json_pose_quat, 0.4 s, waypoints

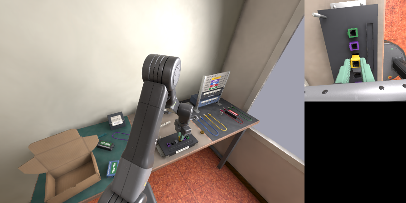R 324 -421 74, 0 0 -100, -100 0 0, 21. Base. Camera -88 -38 731, 75 -33 -57, -40 -92 0
{"arm": {"position": [0.324, -0.421, 0.074], "rotation": [0.002, -0.706, 0.708, 0.000], "gripper": 0.021}, "base": [0.000, 0.000, 0.000]}

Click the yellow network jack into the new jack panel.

{"arm": {"position": [0.324, -0.422, 0.068], "gripper": 0.000}, "base": [0.000, -0.001, 0.000]}
